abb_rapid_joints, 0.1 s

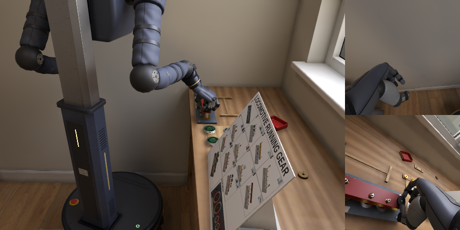R joints -43 12 12 122 -21 -76 86, 200 -421 812, 1 0 -100, 14 -99 0, 9, tips 13 30 107, 18 63 108, 6 45 63, -10 43 56, -22 42 51. L joints -46 -8 11 114 -27 -39 50, 203 317 749, 0 0 -100, -70 -72 0, 10, tips 15 -29 124, 15 -64 126, 6 -44 74, -10 -40 66, -22 -39 59. Torso joints 822. Base. Camera -894 -719 1418, 80 34 -49, 40 -92 1
T_ROB_R: MoveAbsJ [-42.6,11.7,11.6,122.4,-21.0,-76.0,86.4], vmax, fine, tool0;
T_ROB_R: g_MoveTo 9.1;
T_ROB_R: Set_thumb [13.2,29.9,106.7];
T_ROB_R: Set_index [18.3,62.9,107.9];
T_ROB_R: Set_middle [6.5,45.2,62.8];
T_ROB_R: Set_ring [-9.9,42.9,55.5];
T_ROB_R: Set_little [-22.0,42.3,50.8];
T_ROB_L: MoveAbsJ [-45.7,-8.1,11.1,114.1,-26.9,-39.1,49.6], vmax, fine, tool0;
T_ROB_L: g_MoveTo 10.0;
T_ROB_L: Set_thumb [14.8,-29.0,124.1];
T_ROB_L: Set_index [15.0,-64.2,125.6];
T_ROB_L: Set_middle [6.0,-43.7,74.5];
T_ROB_L: Set_ring [-10.0,-40.3,66.0];
T_ROB_L: Set_little [-21.6,-38.8,59.5];
Set_torso [822.0];
Set_base [0.0,0.0,0.0];

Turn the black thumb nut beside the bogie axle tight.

T_ROB_R: MoveAbsJ [-42.3,11.7,11.5,122.1,-21.0,-76.0,86.4], vmax, fine, tool0;
T_ROB_R: g_MoveTo 14.4;
T_ROB_R: Set_thumb [12.2,25.9,107.7];
T_ROB_R: Set_index [17.3,66.9,107.9];
T_ROB_R: Set_middle [6.5,45.2,62.7];
T_ROB_R: Set_ring [-9.9,42.1,55.5];
T_ROB_R: Set_little [-21.6,42.2,50.7];
T_ROB_L: Set_thumb [14.8,-28.5,124.2];
T_ROB_L: Set_index [15.2,-63.9,124.7];
T_ROB_L: Set_middle [5.9,-43.7,73.7];
T_ROB_L: Set_ring [-10.0,-40.3,66.1];
T_ROB_L: Set_little [-21.3,-39.1,59.0];
